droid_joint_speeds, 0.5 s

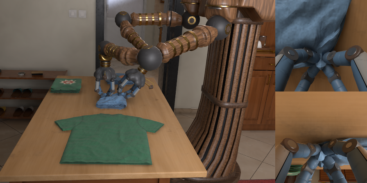R joints 6 90 -118 122 43 -87 82, 551 86 29, 60 -1 -80, 58 70 42, 10, tips 0 -15 174, 14 0 174, -1 15 174, -16 0 175. L joints 35 75 -96 103 74 -87 -68, 648 83 20, 0 0 -100, 72 69 0, 11, tips 0 16 174, 16 0 173, 0 -15 174, -13 0 173. Torso joints 249. Base. Camera 661 1616 584, -13 -94 -33, -99 11 5

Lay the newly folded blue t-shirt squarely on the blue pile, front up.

[0.00, 0.01, 0.02, -0.01, 0.05, -0.01, -0.03, 1.00, 0.000, 0.000, 0.000, 0.000, 0.000, 0.000, 0.000, 0.000, 0.000, 0.000, 0.000, 0.000, -0.01, 0.00, 0.04, -0.07, 0.11, -0.04, -0.07, 1.00, 0.000, 0.000, 0.000, 0.000, 0.000, 0.000, 0.000, 0.000, 0.000, 0.000, 0.000, 0.000, 0.000, 0.000, 0.000, 0.000]
